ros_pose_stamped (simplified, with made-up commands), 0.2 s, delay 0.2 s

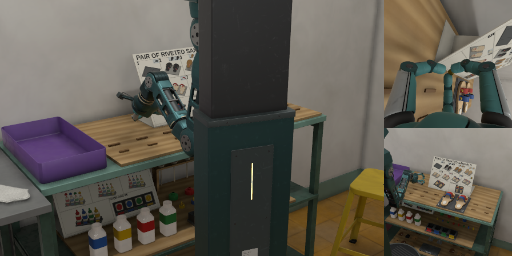R 551 70 95, 82 -31 -48, 5 -81 59, 13, tips 0 -14 136, 13 8 137, -14 8 138. Base. Camera -1205 531 636, 89 -32 -32, -34 -94 -1
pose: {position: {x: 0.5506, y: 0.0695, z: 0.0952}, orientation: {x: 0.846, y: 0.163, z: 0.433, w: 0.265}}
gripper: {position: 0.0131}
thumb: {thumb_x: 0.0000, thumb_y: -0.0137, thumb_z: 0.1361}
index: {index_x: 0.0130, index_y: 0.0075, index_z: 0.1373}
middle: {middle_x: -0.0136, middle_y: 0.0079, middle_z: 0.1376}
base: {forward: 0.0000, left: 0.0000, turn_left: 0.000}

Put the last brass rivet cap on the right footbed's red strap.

pose: {position: {x: 0.5673, y: 0.0592, z: 0.1193}, orientation: {x: 0.708, y: 0.375, z: 0.446, w: 0.400}}
gripper: {position: 0.0000}
thumb: {thumb_x: 0.0000, thumb_y: -0.0136, thumb_z: 0.1361}
index: {index_x: 0.0001, index_y: -0.0004, index_z: 0.1263}
middle: {middle_x: -0.0011, middle_y: 0.0009, middle_z: 0.1286}
